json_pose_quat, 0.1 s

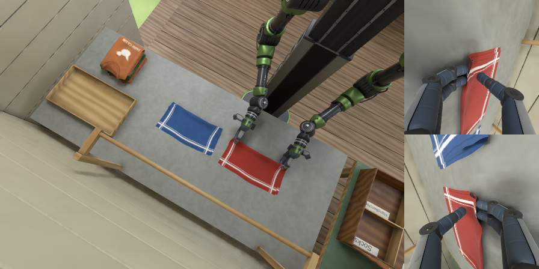R 460 -142 28, 70 1 -71, -71 0 -70, 18, tips 0 -19 145, 12 17 146, -12 16 146. L 459 149 28, 70 1 -71, 71 1 70, 16, tips 0 18 145, 12 -15 146, -12 -16 146. Base. Camera 805 -235 1157, -23 -8 -97, -50 87 5
{"right": {"position": [0.460, -0.142, 0.028], "rotation": [0.270, -0.655, 0.653, -0.267], "gripper": 0.018, "thumb": [0.000, -0.019, 0.145], "index": [0.012, 0.017, 0.146], "middle": [-0.012, 0.016, 0.146]}, "left": {"position": [0.459, 0.149, 0.028], "rotation": [0.267, 0.651, 0.657, 0.271], "gripper": 0.016, "thumb": [0.000, 0.018, 0.145], "index": [0.012, -0.015, 0.146], "middle": [-0.012, -0.016, 0.146]}, "base": [0.000, 0.000, 0.000]}

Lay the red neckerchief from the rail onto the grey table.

{"right": {"position": [0.458, -0.143, 0.030], "rotation": [0.262, -0.658, 0.655, -0.263], "gripper": 0.029, "thumb": [0.000, -0.024, 0.146], "index": [0.012, 0.022, 0.147], "middle": [-0.012, 0.023, 0.146]}, "left": {"position": [0.457, 0.150, 0.029], "rotation": [0.263, 0.652, 0.660, 0.264], "gripper": 0.029, "thumb": [0.000, 0.023, 0.146], "index": [0.012, -0.023, 0.147], "middle": [-0.012, -0.022, 0.147]}}
